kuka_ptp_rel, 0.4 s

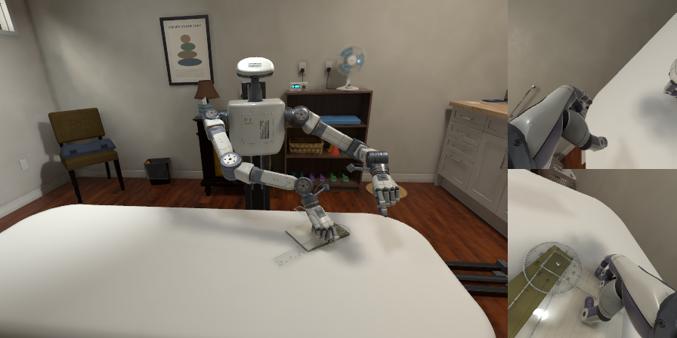R joints 64 -13 -85 53 36 -56 49, 594 214 6, 0 1 -100, 89 46 0, 29, tips 15 17 107, 16 78 108, 6 44 67, -10 42 59, -22 41 53. L joints 26 57 -18 95 59 -40 -6, 650 400 151, 44 0 -90, -85 32 -42, 51, tips 15 -2 124, 15 -92 125, 6 -43 74, -10 -41 66, -21 -39 59. Torso joints 543. Base. Camera 1426 -85 649, -93 4 -37, 6 100 -4

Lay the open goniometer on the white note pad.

R: PTP_REL {A1 4.21, A2 2.26, A3 -1.19, A4 5.82, A5 3.27, A6 -3.17, A7 1.75}
R: GRIP(33.3)
R: SET_thumb({thumb_x 0.1, thumb_y -3.7, thumb_z 3.9})
R: SET_index({index_x -0.7, index_y 3.7, index_z 6.0})
R: SET_middle({middle_x 0.0, middle_y -0.8, middle_z 3.3})
R: SET_ring({ring_x 0.2, ring_y -0.8, ring_z 3.5})
R: SET_little({little_x 0.8, little_y -1.3, little_z 4.1})
L: PTP_REL {A1 -0.02, A2 0.04, A3 0.04, A4 0.13, A5 -0.07, A6 -0.06, A7 0.11}
L: GRIP(50.9)
